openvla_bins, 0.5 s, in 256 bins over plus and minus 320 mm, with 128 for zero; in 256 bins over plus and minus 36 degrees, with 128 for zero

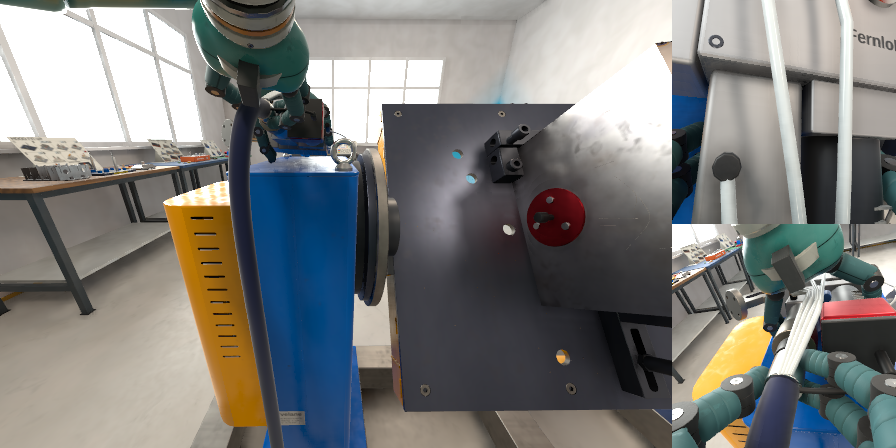R -96 -150 296, -25 -1 97, 96 10 25, 15, tips 0 -17 145, 12 18 146, -12 13 146. L -72 -154 440, 20 75 62, 97 -23 -4, 100, tips 0 60 145, 12 -58 147, -12 -57 147. Base. Head 0 20. Camera 1067, 0 -94 -34

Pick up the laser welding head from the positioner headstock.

128 128 128 128 128 128 1 128 128 128 128 128 128 128 128 128 128 128 128 128 128 128 183 128 128 128 128 131 128 128 131 128 128 128 128 128 128
